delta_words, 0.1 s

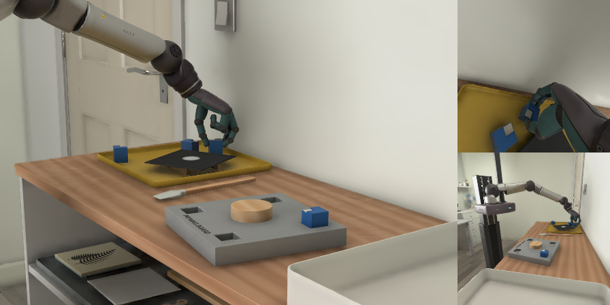R -34 376 1789, 0 100 0, 99 0 14, 27, tips 15 27 123, 24 68 125, 7 69 125, -10 41 58, -21 41 52. Base. Camera 419, 0 22 98, 100 0 0

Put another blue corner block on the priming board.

R right 2 up 42 near 8 ccw 2 close 15t502521493i498488497m499489497r500501499l500501498
